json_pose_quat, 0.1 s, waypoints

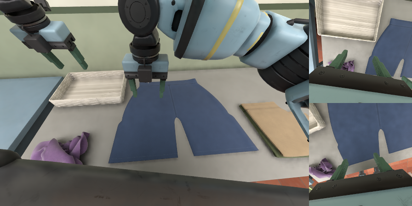R 432 48 228, -6 -1 -100, 6 -100 0, 76. L 495 320 280, 16 1 -99, 6 -100 0, 76. Base. Head 5 52. Camera 198 6 479, 61 5 -79, 9 -100 0
{"right": {"position": [0.432, 0.048, 0.228], "rotation": [0.003, 0.999, 0.028, -0.032], "gripper": 0.076}, "left": {"position": [0.495, 0.320, 0.280], "rotation": [0.004, -0.996, -0.029, -0.083], "gripper": 0.076}, "base": [0.000, 0.000, 0.000], "head": [0.087, 0.908]}

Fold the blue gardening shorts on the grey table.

{"right": {"position": [0.408, 0.072, 0.205], "rotation": [0.002, 0.999, 0.030, -0.034], "gripper": 0.070}, "left": {"position": [0.527, 0.295, 0.255], "rotation": [0.002, -0.995, -0.030, -0.090], "gripper": 0.070}, "base": [-0.001, 0.000, 0.000], "head": [0.074, 0.909]}
